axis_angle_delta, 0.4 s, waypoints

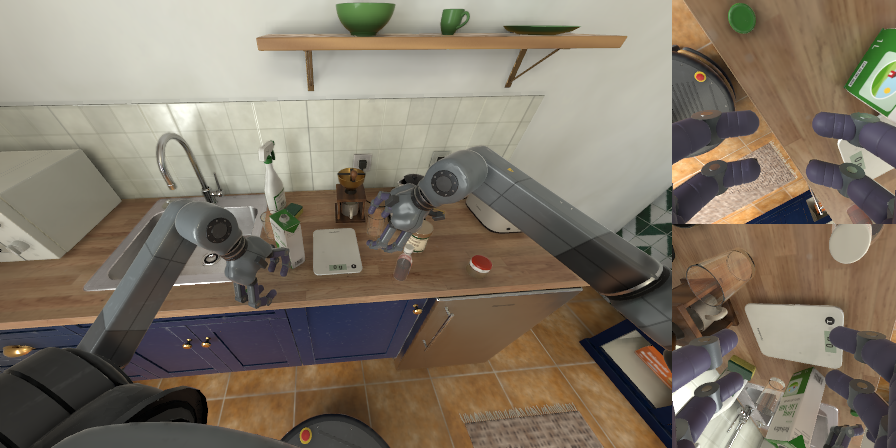R 607 44 177, 28 45 -85, -90 -17 -39, 80, tips 22 -49 176, 22 50 176, -22 49 176, -22 -49 176. L 414 289 76, 23 -20 -95, 97 -8 25, 40, tips 22 31 156, 22 -29 156, -22 -29 156, -22 29 156. Camera 130 25 609, 71 22 -67, 29 -96 0

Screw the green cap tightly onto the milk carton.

right position: -1.2 4.2 -0.2; rotation: -0.06 -0.66 0.75 45.6; gripper: 8.0; thumb: 0.0 0.0 0.0; index: 0.0 0.0 0.0; middle: 0.0 0.0 0.0; ring: 0.0 0.1 0.0
left position: -0.5 6.1 -2.0; rotation: 0.17 0.42 0.89 32.5; gripper: 4.0; thumb: 0.0 -0.2 0.0; index: 0.0 -0.1 0.0; middle: 0.0 -0.1 0.0; ring: 0.0 0.1 0.0
